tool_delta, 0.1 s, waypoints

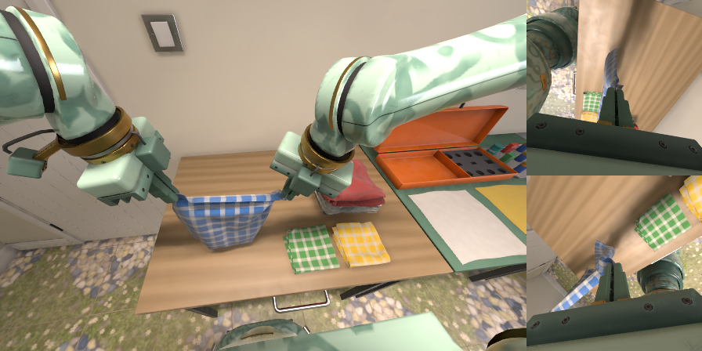R 51 282 209, -23 96 17, 90 28 -35, 2. L -165 251 182, 13 99 11, -13 -9 99, 2. Base. Head -8 48. Camera 1346, 0 74 67, 100 0 0

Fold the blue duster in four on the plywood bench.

R506500506507503489498 L493508489500503500498 E497503
